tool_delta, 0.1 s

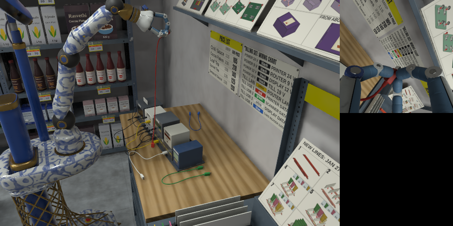R -13 231 1237, 85 46 26, 47 -45 -76, 7, tips 0 -15 133, 7 4 131, -9 8 132. Base. Camera 1790, -1 46 89, 100 2 0

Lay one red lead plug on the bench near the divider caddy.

R486495507502493501493t500503498i500500500m502496498 B500500500
